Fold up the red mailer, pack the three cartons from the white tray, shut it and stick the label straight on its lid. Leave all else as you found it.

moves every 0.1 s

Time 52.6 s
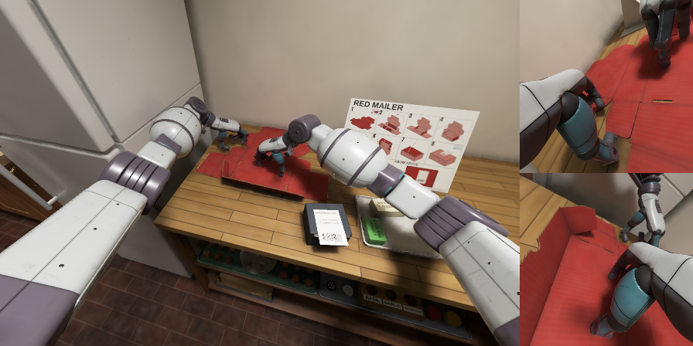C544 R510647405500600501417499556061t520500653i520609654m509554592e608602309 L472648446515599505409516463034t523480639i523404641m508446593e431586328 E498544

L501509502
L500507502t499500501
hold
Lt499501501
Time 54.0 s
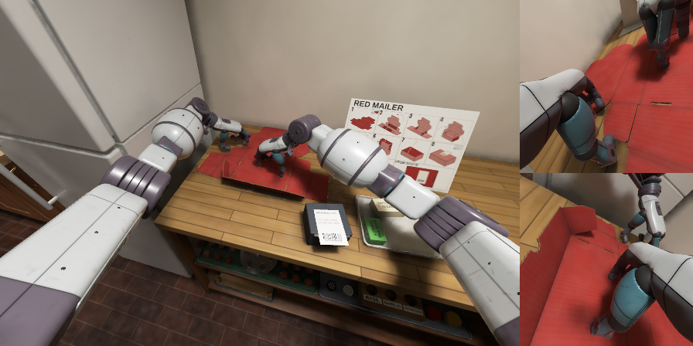C544 R510647405500600501418499557061t520500653i520609654m509554592e608602310 L474648445514599506408515463037t519482640i523404641m508446593e431588327 E498544

Lt505499500
L505509501t506498500
Lt507497499
Lt508496499
L505508501
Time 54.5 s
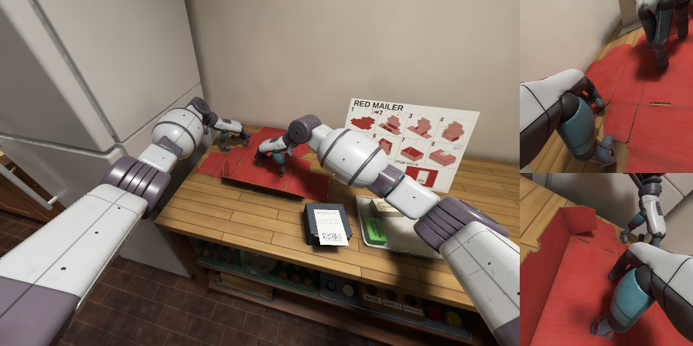C544 R510647405500600501418499557061t520500653i520609654m509554592e608602309 L474648445513599506408515464036t519482641i523404641m508446593e431588327 E498544

L506507501t509496499
hold
Lt510496498
hold
Lt511495498
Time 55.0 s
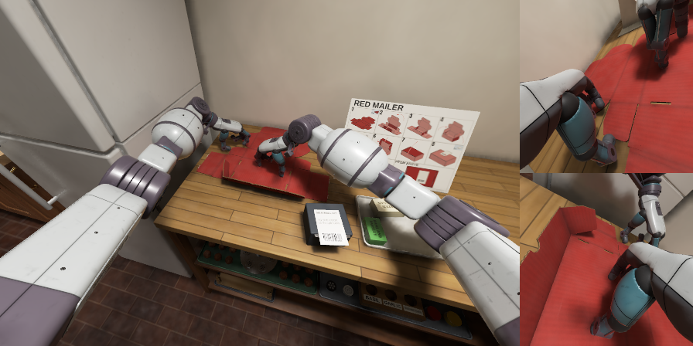C544 R510647405500600501418499557061t520500653i520609654m509554592e608602309 L474648445514599506408515464036t520481640i523404641m508446593e431588327 E498544

Lt511495497
hold
Lt511495497
hold
L508504501
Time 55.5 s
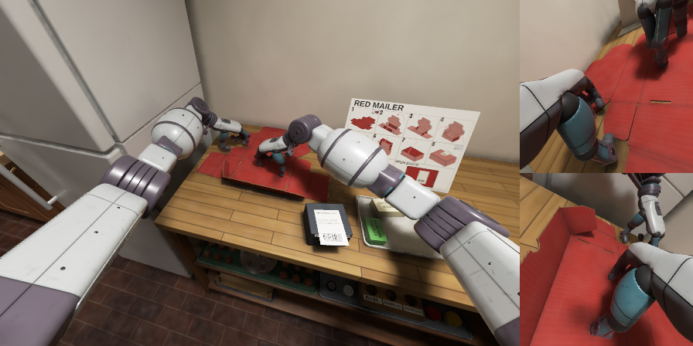C544 R510647405500600501418499557061t520499653i520608654m509554592e609602309 L474649445514599506408515464035t521480640i523404641m508446593e431588327 E498544

L508503501499498498500
L508501501500498497500
L508498500
L508496500500499497500
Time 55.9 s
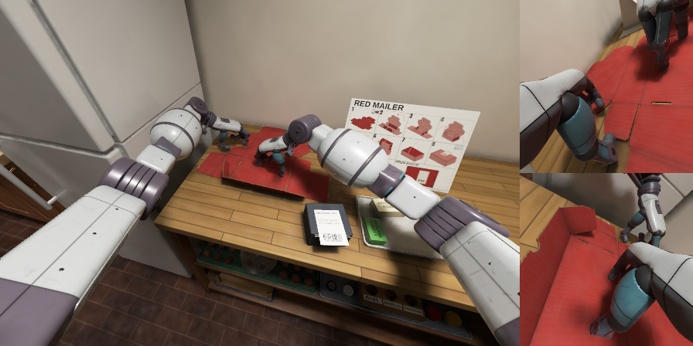C544 R510647405500600501417499556061t520499653i520608654m509554592e609602309 L474647445516599507408517464035t521481640i523404641m508446593e430589326 E498544

L508496500500499497500t510495498
L508499500
hold
hold
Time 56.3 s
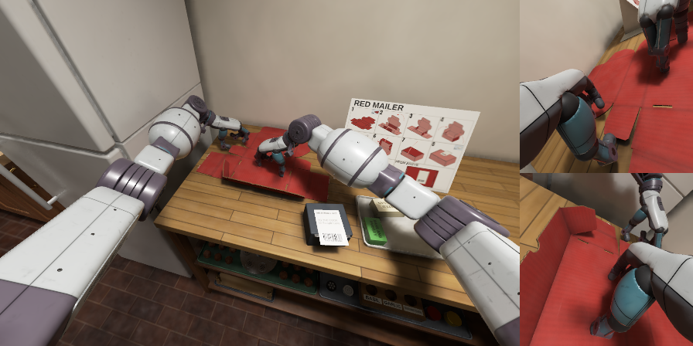C544 R510647405500600501417499556061t520499653i520608654m509554592e608602309 L474645445517598507408519465035t522481640i523404641m508446593e429589326 E498544

Lt510494498
hold
L509502500
L510497499500498498500t509494498
L512492499500498496500
L513489498500498495500
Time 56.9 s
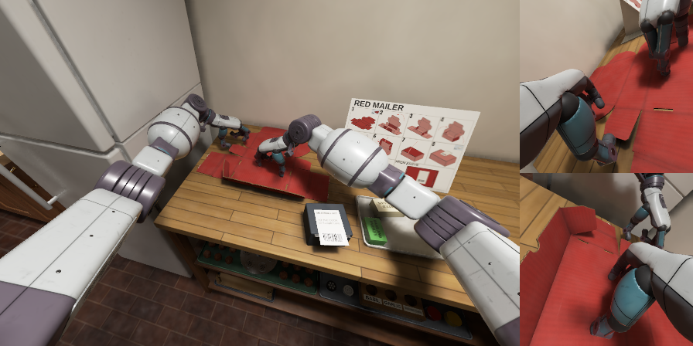C544 R510647405500600501417499556061t520499653i520608654m509554592e609602309 L475643445518598508409520464035t521481640i523404641m508446593e428590326 E498544

L514489498501499495500
L516492497501499495500
L517494497501499495500
L518496497500498494500
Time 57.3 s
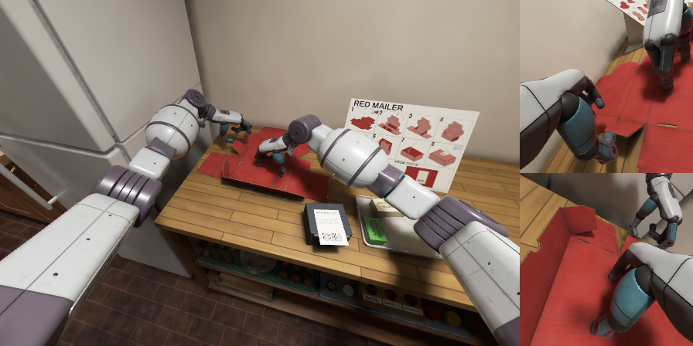C544 R510647405500600501418499557061t520500653i520609654m509554592e608602310 L478635444523597509410525465032t523477638i523404641m508446593e426593324 E498544

L515500498500498495500t507497501
R501521500 Lt505499502
Lt503502503
Lt502505504
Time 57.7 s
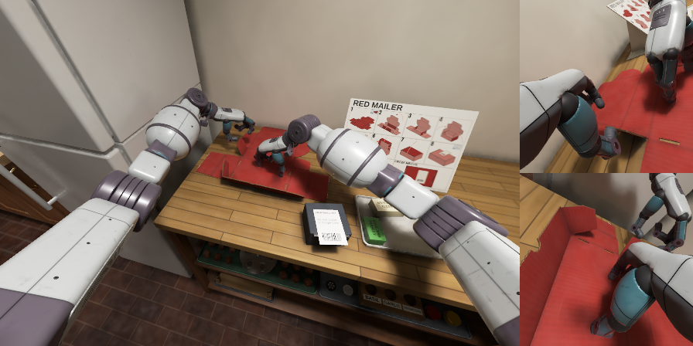C544 R510647405500600501417500556061t520501653i520610654m509554592e608602310 L481632443526596510411528464027t528473637i523404641m508446593e425595323 E498544

Lt501507504
L502512502500500499500t500507504
L502512502t498507502
hold
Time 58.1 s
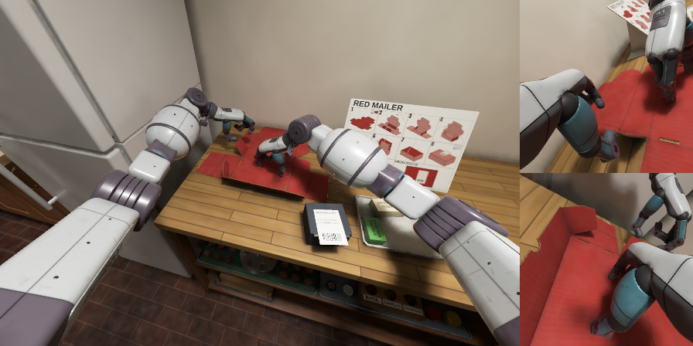C544 R510647405500600501418499557061t520501653i520609654m509554592e608602310 L481632443527596510411528464032t524477638i523404641m508446593e425595324 E498544

Lt498504502
Lt497502502
Lt497501501
hold
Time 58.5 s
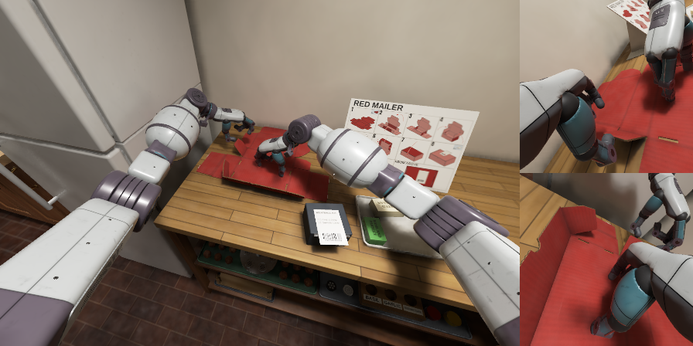C544 R510647405500600501418499557061t520500653i520609654m509554592e608602310 L481633443526596510411528464035t519481639i523404641m508446593e425595323 E498544

Lt501500501
Lt503499500
L502509504500497499500
L498507507500491499500t503499500
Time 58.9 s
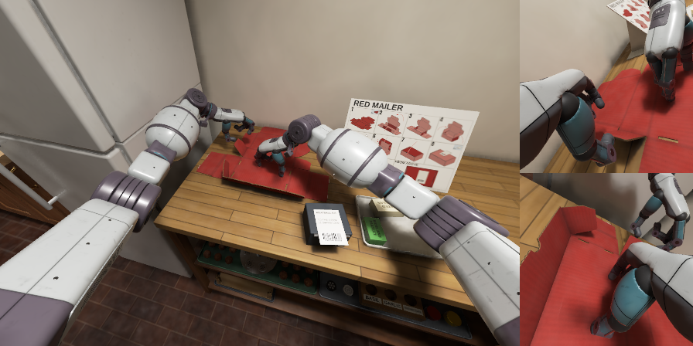C544 R510647405500600501418499557061t520500653i520609654m509554592e608602310 L481633443526596510411528463035t520480638i523404641m508446593e424596323 E498544

L492506509501485498500t503499501
L487510511501483498500
L483517512501485498500
L480527514501489498500t501499500
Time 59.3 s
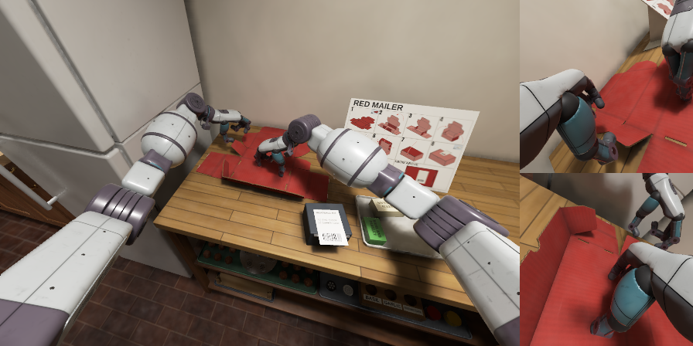C544 R510647405500600501417499556061t520500653i520609654m509554592e608602310 L476635446525596516421529447034t523479639i523404641m508446593e420602318 E498544

L482533513502492498500t501500500
L496530508502494498500e500512493
L512520501t500501501
L523501497500498500500
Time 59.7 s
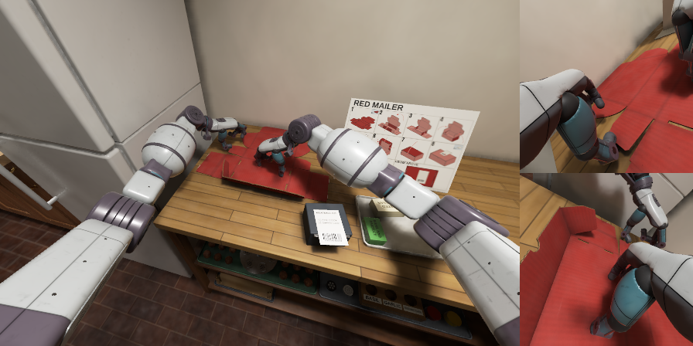C544 R510647405500600501417499556061t520500653i520609654m509554592e608602309 L474644448526595519426532441034t523480639i523404641m508446593e420606316 E498544

L529486494499499502500
L532480493498500502500
L534484492498500502500
L536493491498500502500
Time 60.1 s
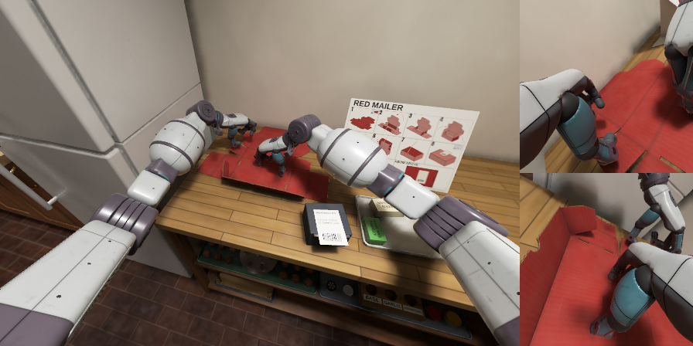C544 R510647405500600501417499556061t520500653i520609654m509554592e608602309 L486637445523595518426530440035t523480640i523404641m508446593e421607316 E498544

L538504490498500502500
L537514491498501501500
L532519493498501501500
L518515497
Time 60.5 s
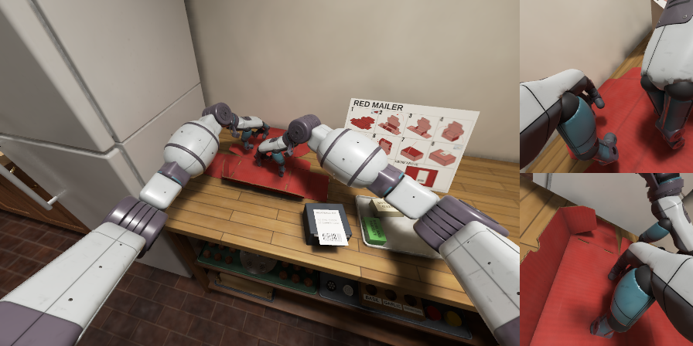C544 R510647405500600501417499556061t520500653i520609654m509554592e608602309 L500640440521596516425526439035t523480640i523404641m508446593e427610315 E498544

L501503503
L479488510499500501500
L463479512497498502500t501497495i501502496
L452480507496494503500t500497498i500501500
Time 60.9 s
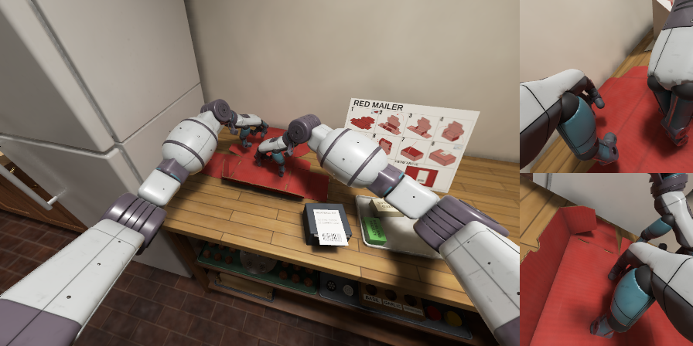C544 R510647405500600501417499556061t520500653i520609654m509554592e608602309 L495635442519597515425524438033t523479639i524405640m508446593e424606317 E498544

L450490497495490504500t500494499i500505499m500500498e464496493
L449496490495486504500t500499497i500502496m501500500
L449499486495484504500t500499500i500502499m500500499
L450502484494483504500t501495499i501505499m500500497
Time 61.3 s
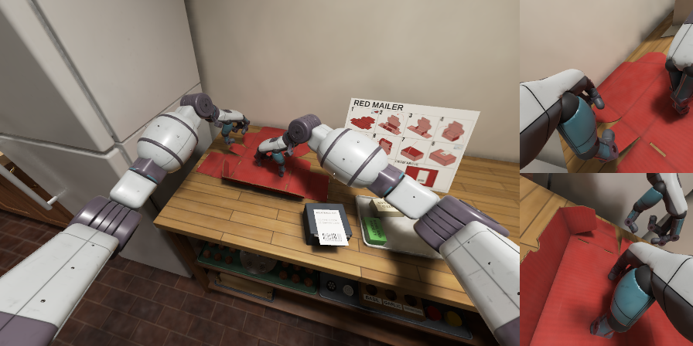C544 R510647405500600501417499556061t520500653i520609654m509554592e608602309 L474631438512599512436517425028t523476636i524408637m509446592e410607312 E498544

L454504484494483504500t501501498i501500498m500500501
L464504487495482503500t500500499i500500499m500500501
L474507488495482502500t500503499i500498498m500500502
L483508490496482501500t500501499i500498499
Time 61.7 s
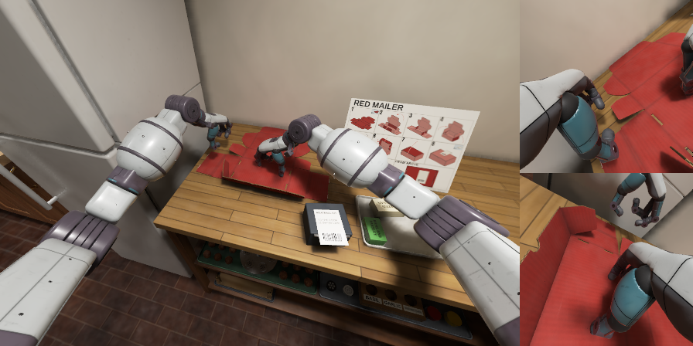C544 R510647405500600501417499556061t520500653i520609654m509554592e608602309 L459632431505600507456509411027t524475635i525409636m509446592e399610305 E498544

L487509491496481501500
L491509492496481500500t500500499
L492509492496481500500
L493510492496481500500
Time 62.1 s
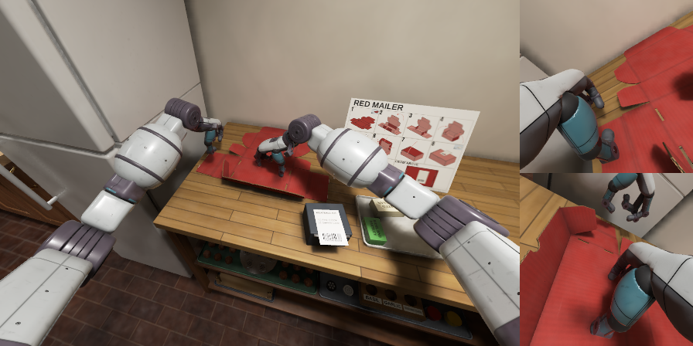C544 R510647405500600501417499556061t520500653i520609654m509554592e608602309 L454634426504600504481505402028t524476634i525408635m508446593e398614301 E498544

L493510492496481501500
L493510492496481501500
L493509492497482501500
L494509492497482501500
